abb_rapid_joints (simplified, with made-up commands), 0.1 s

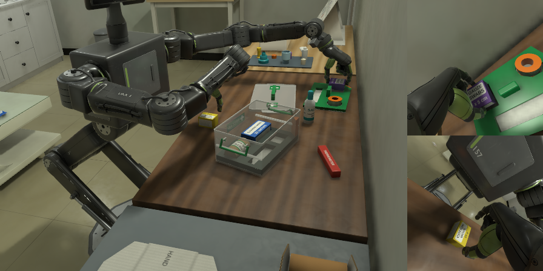R joints 85 0 -76 86 128 -97 -97, 282 102 853, -11 21 -97, -99 -10 9, 49, tips 15 3 124, 15 90 125, 6 43 74, -10 40 66, -21 39 59. L joints 83 63 -71 57 79 -61 2, 593 553 825, 1 0 -100, -99 -15 -1, 35, tips 15 -12 124, 15 -80 125, 6 -45 62, -10 -43 56, -22 -42 51. Torso joints 237. Base. Camera 928 -879 1396, -49 72 -49, 84 53 -6
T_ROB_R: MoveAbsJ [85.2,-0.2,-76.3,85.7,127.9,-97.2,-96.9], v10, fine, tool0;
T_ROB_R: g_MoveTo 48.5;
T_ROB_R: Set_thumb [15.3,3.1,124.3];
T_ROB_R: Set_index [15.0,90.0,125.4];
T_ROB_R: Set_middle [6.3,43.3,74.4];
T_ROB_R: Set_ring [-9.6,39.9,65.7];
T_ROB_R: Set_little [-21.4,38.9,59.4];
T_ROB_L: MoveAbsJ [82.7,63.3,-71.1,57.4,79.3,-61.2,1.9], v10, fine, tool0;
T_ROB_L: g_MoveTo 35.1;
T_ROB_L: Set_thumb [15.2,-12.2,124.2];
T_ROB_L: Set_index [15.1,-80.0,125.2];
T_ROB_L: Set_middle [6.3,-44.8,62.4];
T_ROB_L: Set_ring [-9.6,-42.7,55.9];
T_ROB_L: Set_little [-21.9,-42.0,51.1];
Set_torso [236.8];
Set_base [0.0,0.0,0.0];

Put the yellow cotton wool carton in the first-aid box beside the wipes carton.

T_ROB_R: MoveAbsJ [83.2,-0.1,-77.6,85.2,126.3,-97.4,-98.4], v150, fine, tool0;
T_ROB_R: g_MoveTo 47.1;
T_ROB_R: Set_thumb [15.3,4.1,124.3];
T_ROB_R: Set_index [15.0,89.0,125.5];
T_ROB_R: Set_middle [6.3,43.5,74.0];
T_ROB_R: Set_ring [-9.7,39.8,65.6];
T_ROB_R: Set_little [-21.2,38.9,59.5];
T_ROB_L: MoveAbsJ [81.8,64.3,-71.0,59.0,79.4,-60.2,2.6], v80, fine, tool0;
T_ROB_L: g_MoveTo 20.1;
T_ROB_L: Set_thumb [15.9,-22.4,123.5];
T_ROB_L: Set_index [16.2,-70.6,124.5];
T_ROB_L: Set_middle [6.3,-44.8,62.3];
T_ROB_L: Set_ring [-10.1,-42.3,56.0];
T_ROB_L: Set_little [-21.4,-41.3,51.2];
